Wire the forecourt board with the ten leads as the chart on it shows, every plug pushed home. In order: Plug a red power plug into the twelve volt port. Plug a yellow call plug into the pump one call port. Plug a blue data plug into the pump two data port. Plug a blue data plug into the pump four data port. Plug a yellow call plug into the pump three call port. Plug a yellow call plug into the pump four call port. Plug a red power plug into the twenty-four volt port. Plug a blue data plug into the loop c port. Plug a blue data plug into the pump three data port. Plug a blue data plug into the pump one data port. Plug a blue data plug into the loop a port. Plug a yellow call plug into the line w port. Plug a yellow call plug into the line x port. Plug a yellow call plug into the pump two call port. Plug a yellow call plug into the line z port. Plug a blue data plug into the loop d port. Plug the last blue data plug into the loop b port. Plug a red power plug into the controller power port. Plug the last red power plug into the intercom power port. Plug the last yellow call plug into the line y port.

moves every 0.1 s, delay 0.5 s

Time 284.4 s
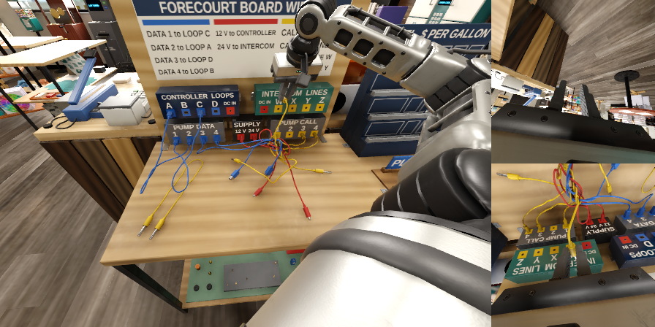C544 R529558382493591542401500484012e590530322 L370562256459576550423500436027e390535158 E460543

R500500500
hold
hold
hold
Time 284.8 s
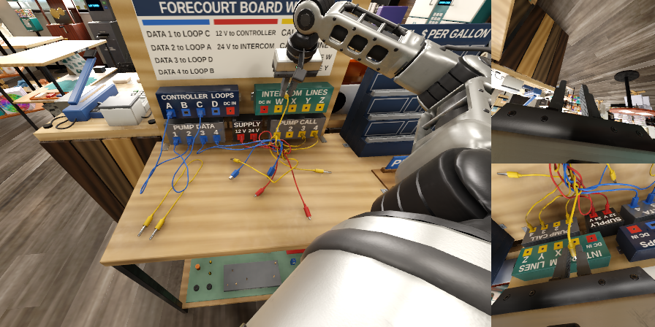C544 R531557386497591542400500492012e588530323 L370562256459576550423500436027e390535158 E460543

R500500500
R500502500
R501508500
R501513501
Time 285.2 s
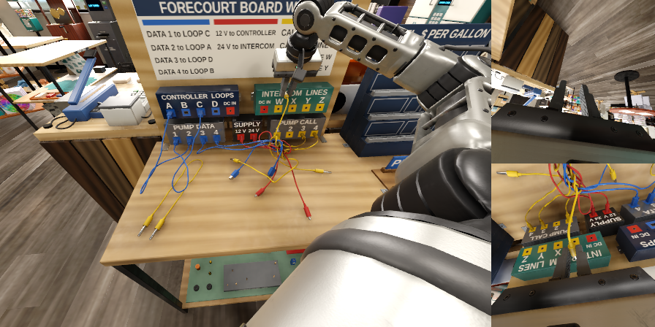C544 R531557387496591542400500492012e588530323 L370562256459576550423500436027e390535158 E460543

R500520502
R500525502
R501527502
R500526503
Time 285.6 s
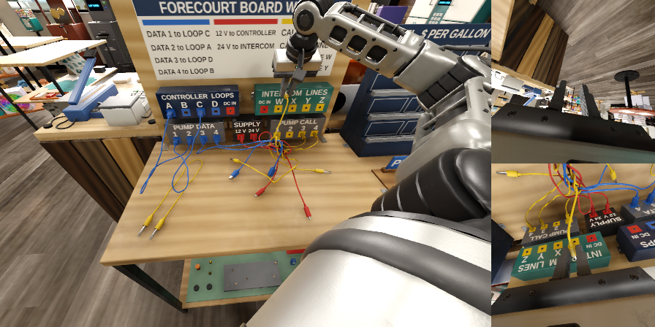C544 R531557387496591542400500492012e588530323 L370562256459576550423500436027e390535158 E460543

R500521505
R500515506499500500500
R499509507
R499504508
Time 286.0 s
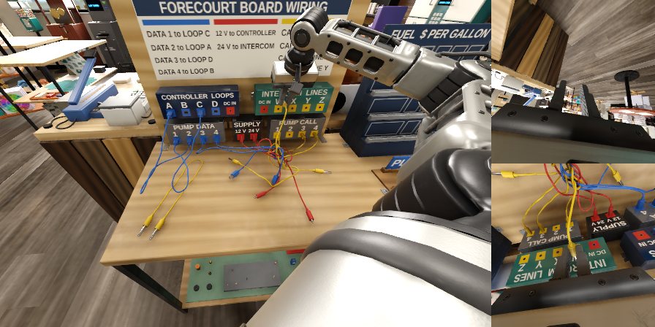C544 R531566387497591542400500492012e590531322 L370562256459576550423500436027e390535158 E460543

R499501510
R499500510501500500500
R499500511
R499500511
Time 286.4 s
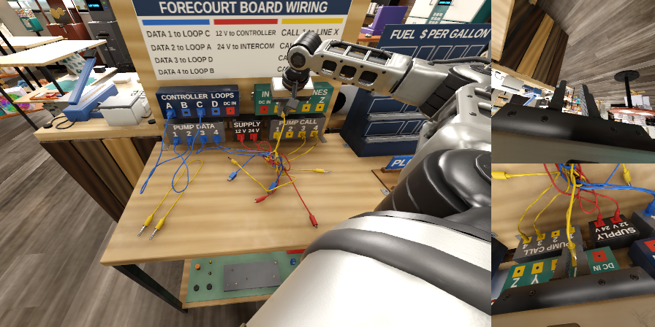C544 R531575389497591542400500492012e590532322 L370562256459576550423500436027e390535158 E460543

R499499512501500500500
R499500513502500500500
R499500514
R499500515
